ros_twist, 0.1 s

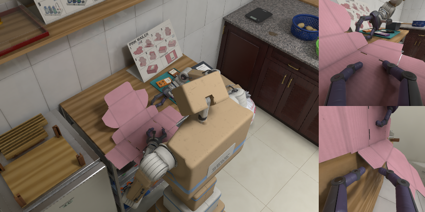R 511 -162 44, 12 90 -43, 4 43 90, 31, tips 0 -24 146, 0 24 147. L 366 -55 13, 58 -77 -28, -79 -61 4, 47, tips 0 34 146, 0 -30 146. Base. Camera -455 704 1484, 48 -46 -75, -69 -73 0

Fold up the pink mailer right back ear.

right_twist: {linear: {x: -0.091, y: 0.017, z: 0.063}, angular: {x: -0.06, y: 0.05, z: 0.05}}
right_gripper: {position: 0.030}
right_thumb: {thumb_x: 0.000, thumb_y: 0.000, thumb_z: 0.000}
right_index: {index_x: 0.000, index_y: 0.000, index_z: 0.000}
left_twist: {linear: {x: 0.000, y: 0.000, z: 0.000}, angular: {x: 0.00, y: 0.00, z: 0.00}}
left_gripper: {position: 0.043}
left_thumb: {thumb_x: 0.000, thumb_y: 0.000, thumb_z: 0.000}
left_index: {index_x: 0.000, index_y: 0.000, index_z: 0.000}
cmd_vel: {linear: {x: 0.000, y: 0.000}, angular: {z: 0.00}}
